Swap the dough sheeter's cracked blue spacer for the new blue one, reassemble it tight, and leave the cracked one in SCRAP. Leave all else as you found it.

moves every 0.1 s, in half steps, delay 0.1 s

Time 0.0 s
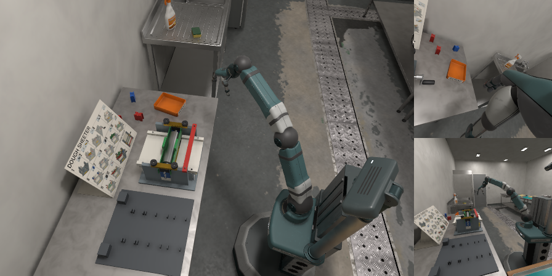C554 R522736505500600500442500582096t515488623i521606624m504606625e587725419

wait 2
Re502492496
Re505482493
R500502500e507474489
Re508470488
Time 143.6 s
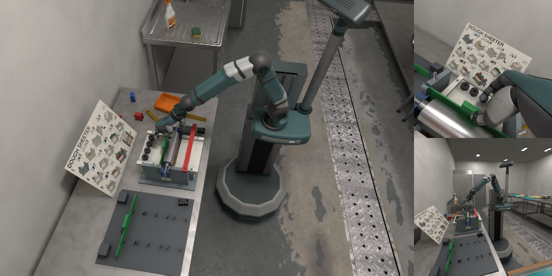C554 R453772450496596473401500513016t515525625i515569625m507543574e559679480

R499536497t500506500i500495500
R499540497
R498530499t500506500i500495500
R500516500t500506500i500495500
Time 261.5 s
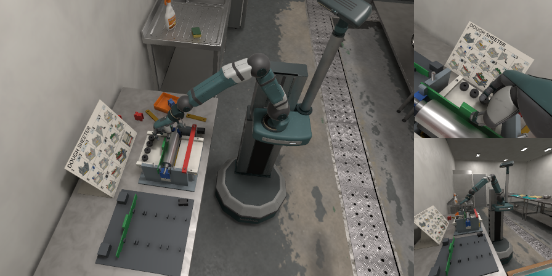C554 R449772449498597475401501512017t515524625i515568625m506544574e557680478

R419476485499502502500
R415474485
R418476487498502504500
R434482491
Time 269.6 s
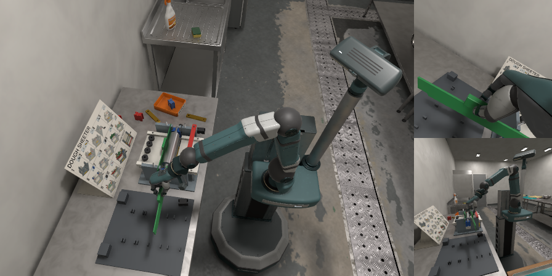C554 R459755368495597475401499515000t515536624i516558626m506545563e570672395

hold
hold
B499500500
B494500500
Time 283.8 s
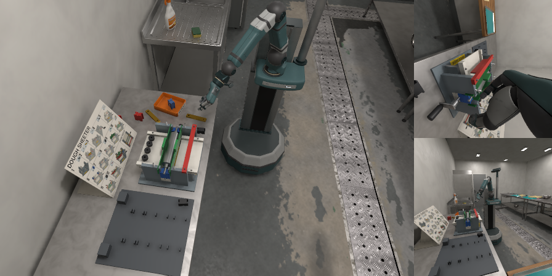C554 R497765502434574508488500401025t515520625i515574626m507543574e588676575

R503524499
R504552495500498500500
R504580493
R504596495499498502500
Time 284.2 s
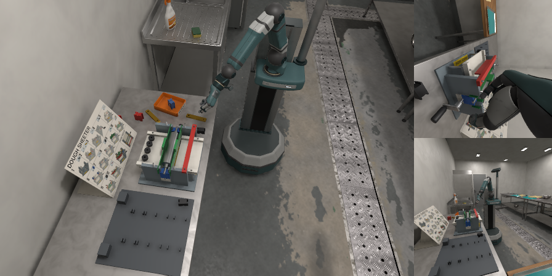C554 R498772501434574508488500401025t515520625i515574626m507543574e586677573

R504606497
R504608497
R504606497
R503598499
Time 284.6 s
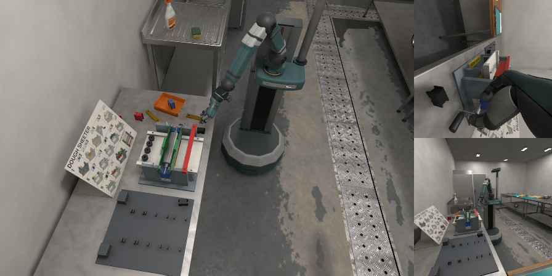C554 R498794500433574507489500401025t515520625i515574626m507543574e577684564

R503578499
R500556500
R500528500
R500510500
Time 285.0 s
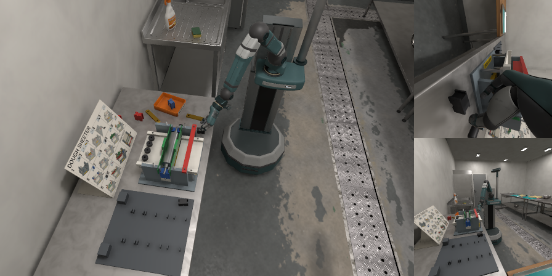C554 R499809501433574507489500401025t515520625i515574626m507543574e569692557

hold
hold
R500520500
R500540500t501506500i500494500
R499544497
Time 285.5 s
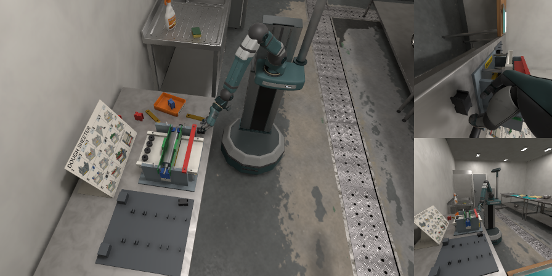C554 R499811500433574507489500401025t515520625i515574626m507543574e567694556

R501534498t500506500i500494500
R502518501t500505500i500493500
Rt500505500i500494500
Rt500505500i500493500
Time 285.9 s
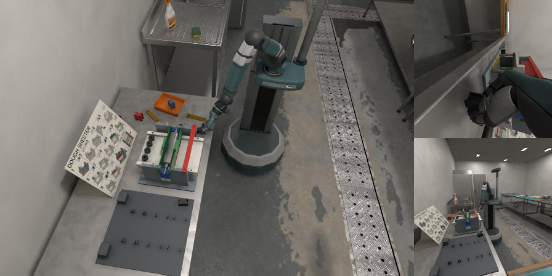C554 R499818500433574507489500401016t515525625i515569626m507543574e564699553

Rt500501499i500497499
Rt500505498i501493498m500500499
Rt500509497i501490496m500500497
Rt501512497i502489497
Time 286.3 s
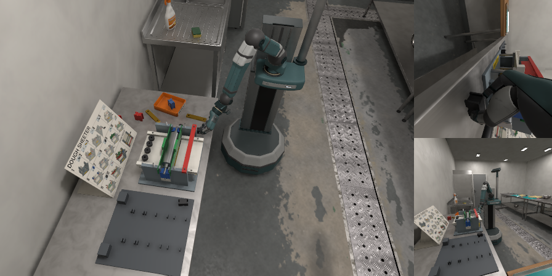C554 R498818500433574507489500401012t515527624i515564626m507543574e564699553

Rm500500497
R500498500m500500497
R500486500i501490497m500500497
R500470500m500500497
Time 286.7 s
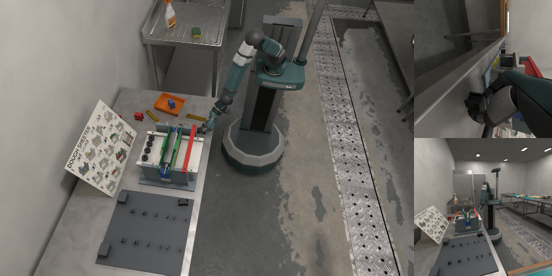C554 R498818500433574507489500401011t515528624i516564626m507543570e564699553

R499448497
R495428496m500500497
R487408491
R478396487
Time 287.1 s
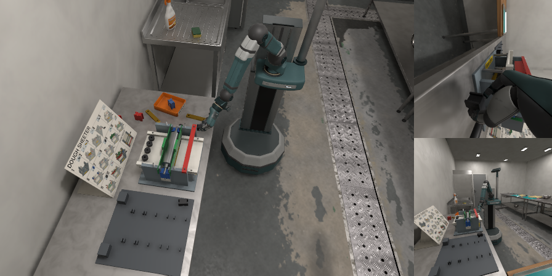C554 R498808500433574507489500401011t515528624i515563625m507544567e568692557

R468396480m500500497
R456400472
R445408466500502500500
R437414460m500501499
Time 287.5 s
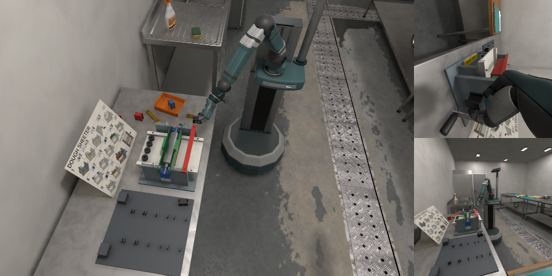C554 R492787495433574508489500401011t515528624i515563625m507544564e575685563

R431424455
R426434450500502500500
R426444450
R431458455499500502500
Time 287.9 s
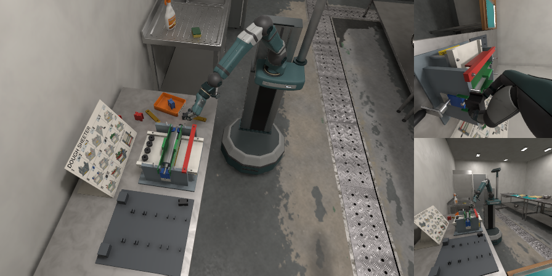C554 R480772488433574509488500401011t515528624i515563625m507544563e572687562

R448492465
R465526476499500502500
R481546488
R493548496
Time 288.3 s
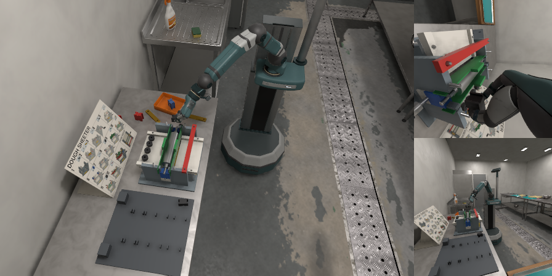C554 R467767479433574509487501401012t515528624i515563625m507544563e565695556

R500532500
hold
hold
hold
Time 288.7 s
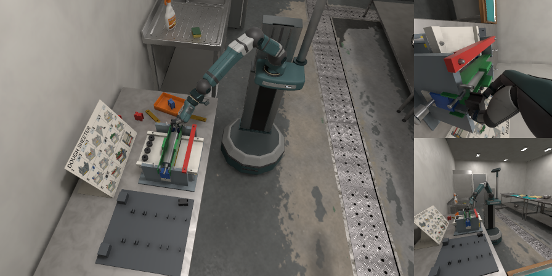C554 R465775478433574509487500401012t515528624i515563625m507544563e563698555

hold
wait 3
R499504502
R500512504
R500514504
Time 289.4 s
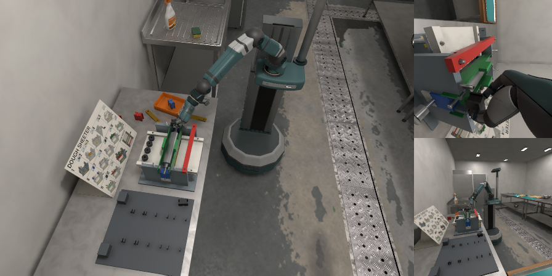C554 R465775479433573509487500401012t515528624i515563625m507544563e563698555

R499512502500500500500
R500512500
R500512500
hold
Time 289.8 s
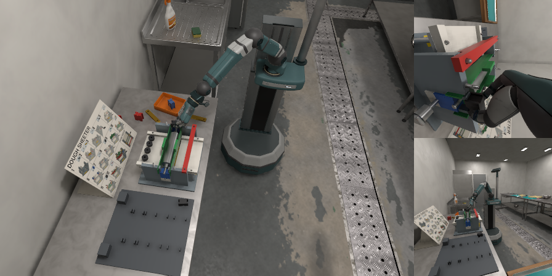C554 R465778479433573509486500401012t515528624i515563625m507544563e562699554

hold
hold
hold
hold
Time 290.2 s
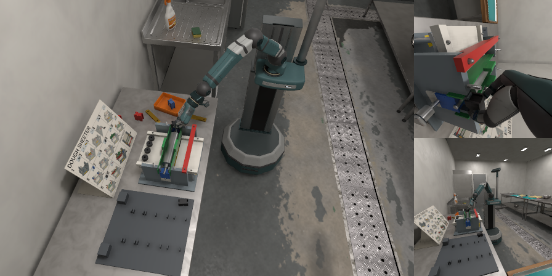C554 R465779479433573509486500401012t515528624i515563625m507544563e562699554

R503516499
R503530499
R500532500
R500522500
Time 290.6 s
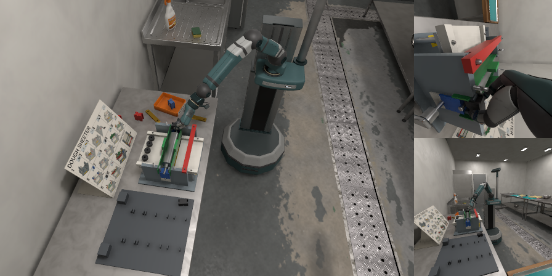C554 R465783479433574509486500401012t515528624i515563625m507544563e561700553

R502512501
hold
hold
hold
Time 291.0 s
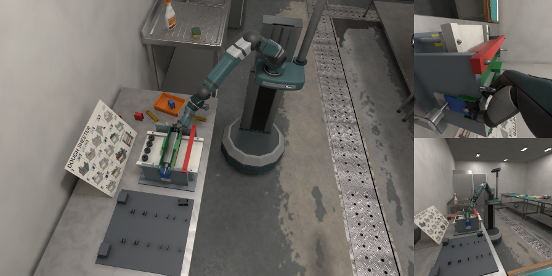C554 R465785479433573509486500401012t515528624i515563625m507544563e561701553

hold
hold
Rt501510498i501491498
Rt501504499i501496499
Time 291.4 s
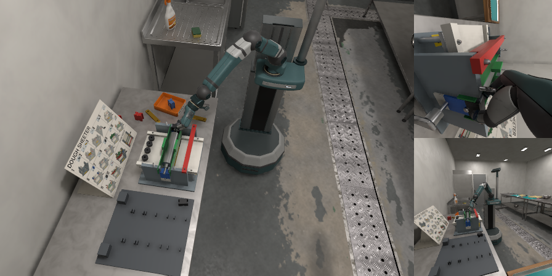C554 R465785479433573509486500401012t515528624i515563625m507544563e561701553

Rt500499500i500501500
Rt500497500i500502500
Rt500496500i500504500
Rt500491500i500510500m500499503
Rt500494500i500509500m500499507
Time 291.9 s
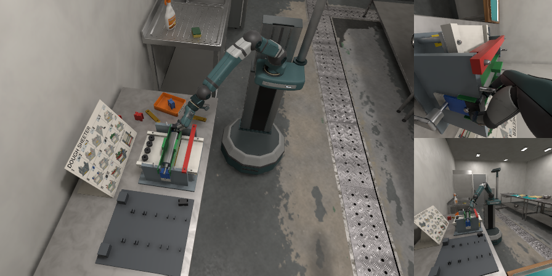C554 R465785479433573509486500401017t515524624i515567626m507544563e561701553

Ri500506500m500498507
Rm499500506
R498500499m499500505
Ri500503500
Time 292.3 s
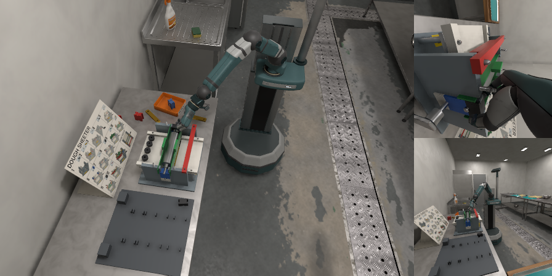C554 R465785479433573509486500401024t515519624i515572625m507543570e561701553

R502486501
R504464506t500501500
R513454524500502500500i499501500m500501501
R524458547500504500500i500499500
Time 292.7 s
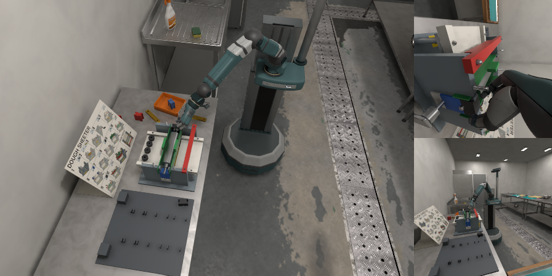C554 R466780480433573509486500401025t515519624i515575625m506543574e562700554

R535474569500506500500t500501500i500498500
R543494584500506500500
R547506590501508498500
R546510592501508498500
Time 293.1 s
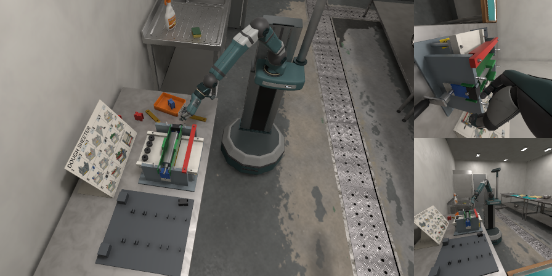C554 R474776495433573512483500402024t515520624i515574625m506544574e569689562

R546518592501508498500
R544528591501508498500
R539544584501508498500
R536560576500508500500
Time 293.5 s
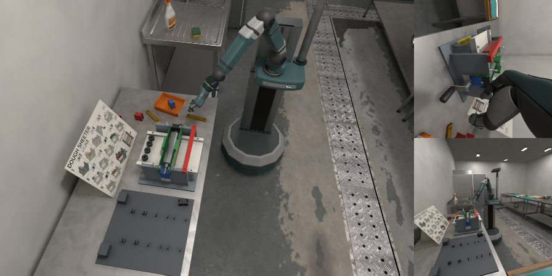C554 R484781513434574516477500403023t515520624i515573625m506544574e576682571

R530574562500506500500
R524586547501506498500
R514594531
R508596520
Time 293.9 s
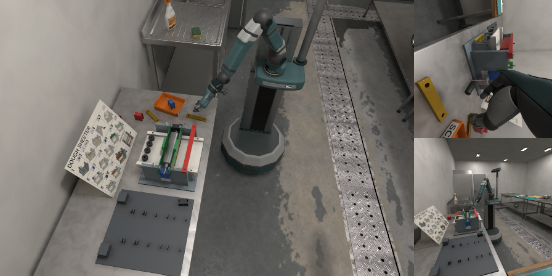C554 R490797525435574518473500404023t515520624i515573625m506544574e573683571

R504580511
R503560504500500500500
R500534500
hold
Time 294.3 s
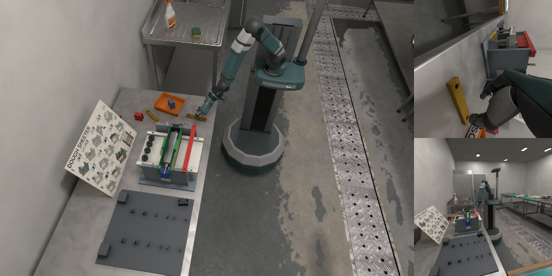C554 R491811527435574519472500404023t515520624i515573625m506544574e564691566

hold
hold
R500520504
R499540506500502500500t500505500i500495500
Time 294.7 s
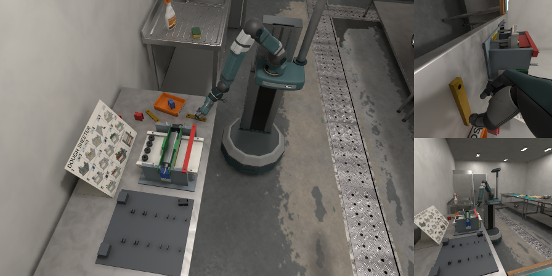C554 R491813527435574519472500404023t515520624i515573625m506544574e563692565

R497544505
R499534502i500495500
R502518501t500504500i500495500
Rt500504500i500495500
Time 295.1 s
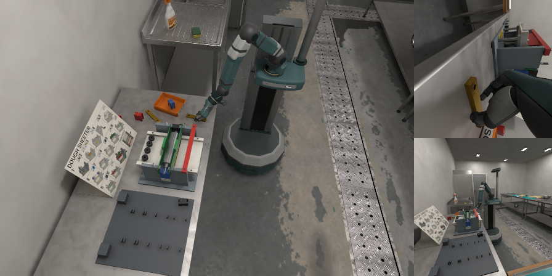C554 R490821528435574520471500404017t515525624i515569625m506544574e558697563

R500502500i500495500
Rt500504500i500494500
Rt500499500i500494500
Ri501493500
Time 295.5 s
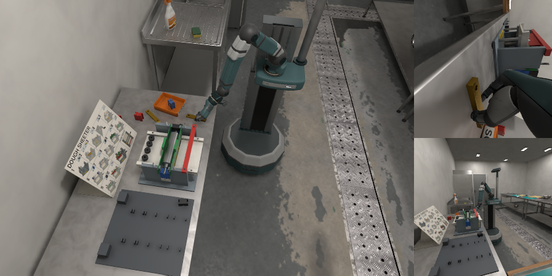C554 R491822528435574519471500404012t515528625i515565626m506544574e557698563

Rt501504499i501495498
R499502502t501511497i502490496m500500498
R499500502t502518495i503485494m500500497
R499488502t502518495i503485495
R500472500t501514496i502487496m500500497
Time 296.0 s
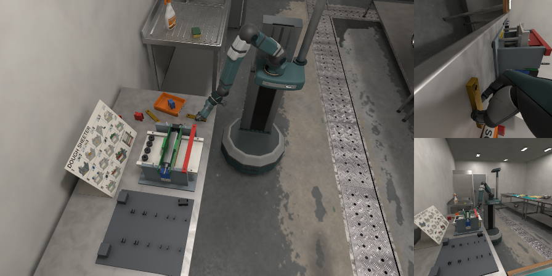C554 R491822528435574519471500404010t515528624i516562625m506544573e557698563

R499446497t500512497i501488497m500500497
R499424493t501513497i501487496m500500497
R495404484500498500500t501515496i502485495m500500497
R488396474t501516496i502484495m500500497
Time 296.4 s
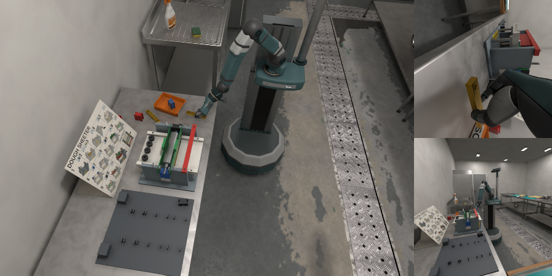C554 R490812527435574519471500404010t515529624i516562626m506544569e563691566

R479396461500496500500m500500497
R473402451500494500500m500500497
R467414439500494500500
R464424429500492500500m500500497
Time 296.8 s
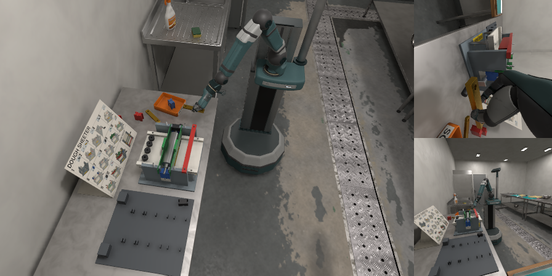C554 R486791519435574517474500403010t516529624i515562626m506544566e574683571

R458432417500492500500
R456442412499492502500
R456448409499492502500
R456452409499492502500
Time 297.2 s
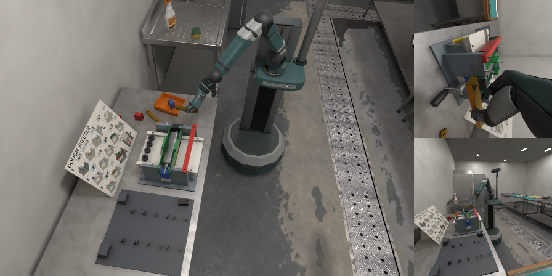C554 R478777503434574514480500402010t516529624i515562626m506544563e573684567

R458454413499494502500
R462458419499494502500
R470470434
R480490455499496502500
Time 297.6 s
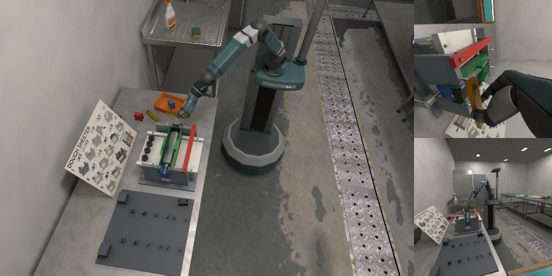C554 R468767485434574511485500401010t516529624i515562626m506544563e568691560

R490514475
R497530492
R501526498
hold
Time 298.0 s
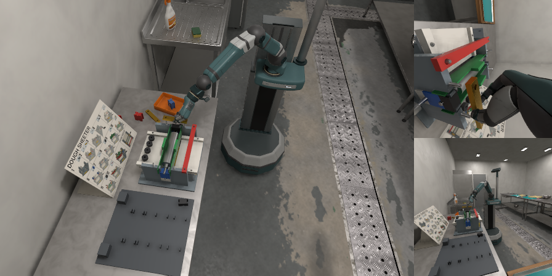C554 R465768479433574509486500401010t516529624i515562626m506544563e564696556

hold
hold
R499504502t500516495m500501500
R499512502503500499500
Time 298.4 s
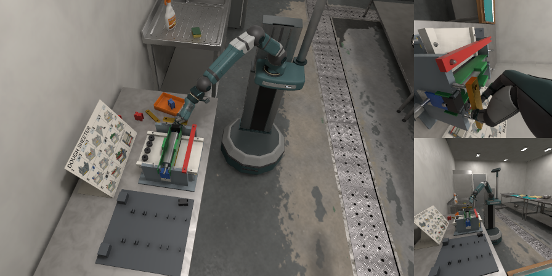C554 R465771478433574509486500401010t516529624i515562626m506544563e564696556

R499516502
R502514501
R502508501
hold
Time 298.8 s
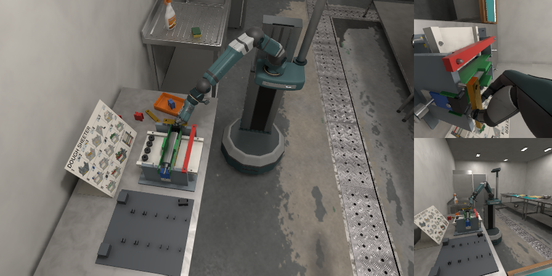C554 R465774479433574510487501401010t515529624i515562626m506545563e563698555

hold
R500512500
R500526500
R500528500
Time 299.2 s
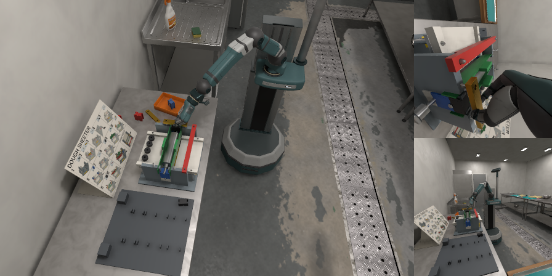C554 R465776479433574510487501401010t515529624i515562626m506545563e563698555

R500520500
R502510501
hold
R500498500
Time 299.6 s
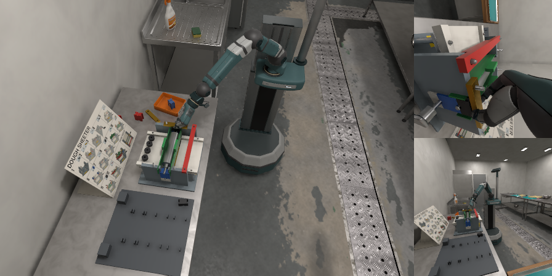C554 R465780479433574510487501401010t515529624i515562626m506545563e562700554

hold
hold
hold
R501500503t500514496i503485495
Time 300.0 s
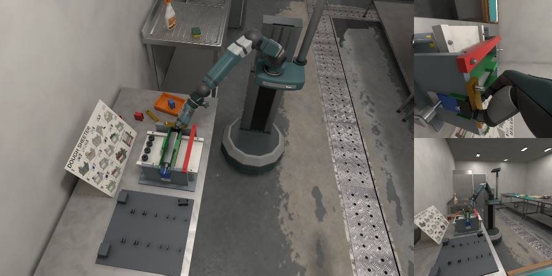C554 R465780479433574510487501401010t515529624i515562626m506545563e562700554

Rt500506498i501493498
Rt500499500i500501500
R500500500t500497500i499503500
Rt500496500i499505500
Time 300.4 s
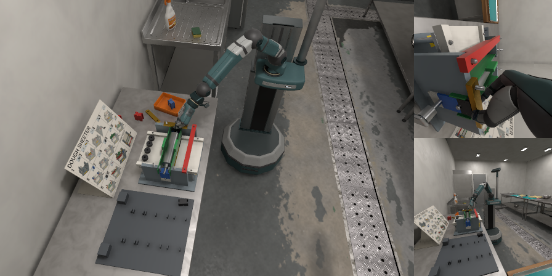C554 R465780479433574510487501401012t515527624i515564626m506545563e562700554

Rt500491500i500511500m500500502
Ri500509500m500499506
Rt500496500i500505500m500499504
Rm500500506
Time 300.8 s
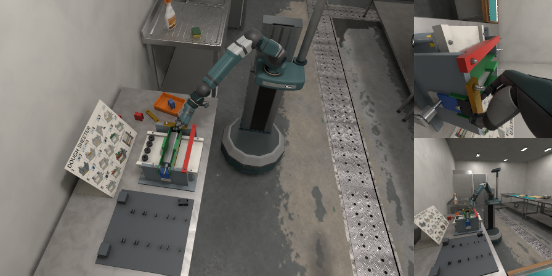C554 R465780479433574510487501401025t515520624i515573626m506544566e562700554

Rt500501500m500500506
hold
R502486496m500499504
R507468490500498500500i500501500
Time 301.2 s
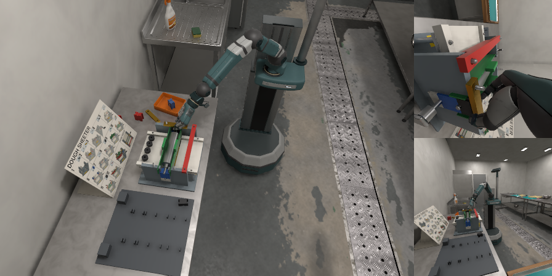C554 R465780479433574510487501401024t515520624i515573626m506544572e562700554

R522460473500494500500t500499500
R537464451500492500500
R548466434498488499500
R553470428498488499500
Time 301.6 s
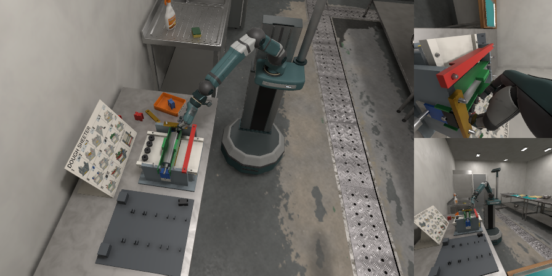C554 R470773472433574507491501400025t515519624i515574626m506543574e565698553

R556472427500486500500
R552474430500486500500
R543478439500490500500
R534484454498492499500
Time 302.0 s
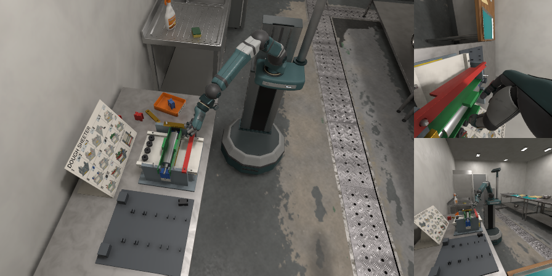C554 R481767457433574500500501400025t515519624i515574626m506543574e569698549

R522490473
hold
R504498497
hold
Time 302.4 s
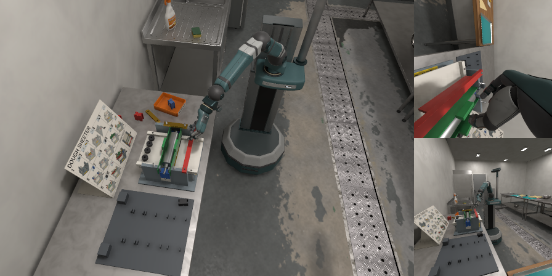C554 R485765452433574498503500400025t515519624i515574626m506543574e570698547

hold
B504500500
B514500500
B528500501
B541500503
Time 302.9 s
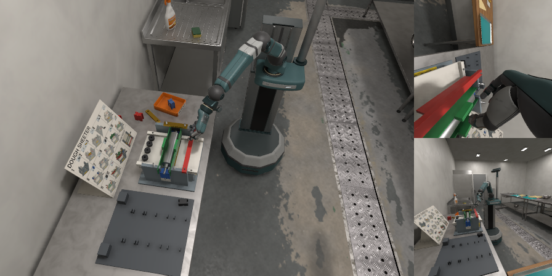C554 R484764450433574498503500400025t515519624i515574626m506543574e570698545

B551500504
B558500504
B563500504
B566500505
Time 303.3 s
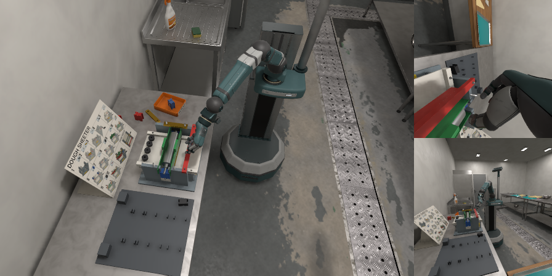C554 R482765429433574497504500400025t515519624i515574626m506543574e567698525

B566500505
B562500504
B554500503
B546500503
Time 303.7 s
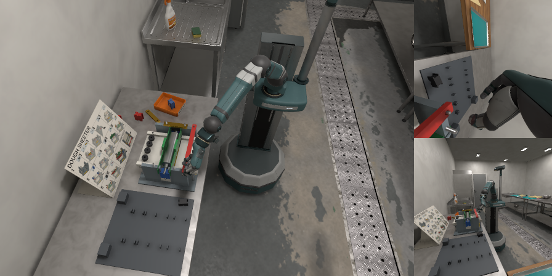C554 R480765400433574497505500400025t515519624i515574626m506543574e564698497

B535500503
B523500502
hold
hold
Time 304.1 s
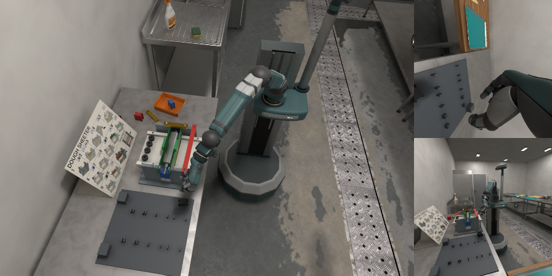C554 R479765384433574496506500400025t515519624i515574626m506543574e562698481

hold
hold
hold
hold
